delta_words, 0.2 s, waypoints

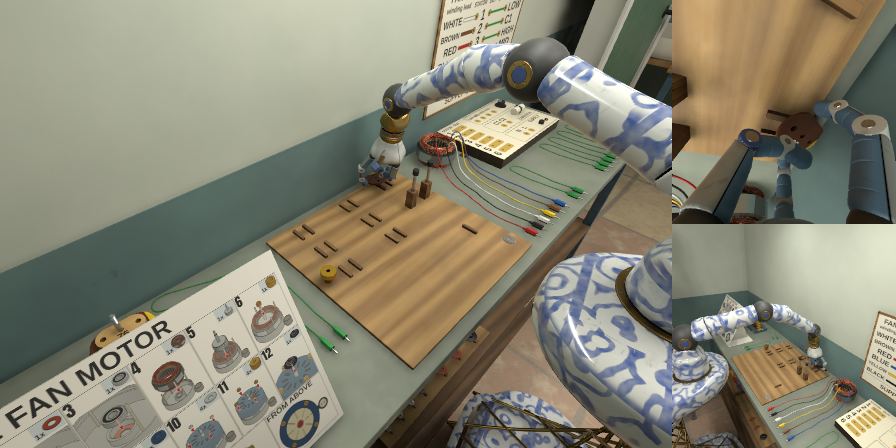R 132 606 884, -6 99 13, -56 -14 82, 60, tips 0 21 109, 41 23 146, -40 24 147. Base. Camera 632, 0 65 76, 100 0 0

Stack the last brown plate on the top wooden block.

R right 1 down 3 away 1 tipleft 1 close 1t500500501i500500500m500500500 B500500500
